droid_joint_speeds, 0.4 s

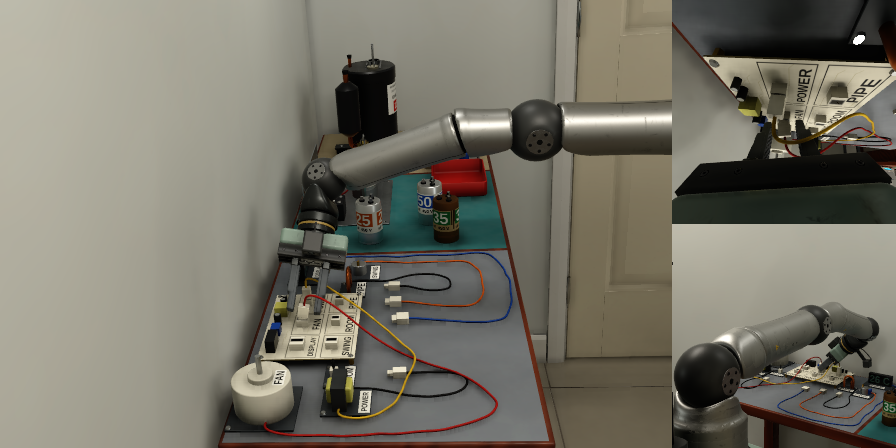R joints -1 80 -6 27 54 72 68, 804 151 44, 13 71 -69, -98 0 -18, 32. Torso joints 476. Camera 590 1291 700, 12 -91 -41, -99 -9 -8

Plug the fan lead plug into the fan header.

[-0.21, -0.19, -0.23, 0.16, -0.37, -0.17, -0.69, 0.70, 0.000]
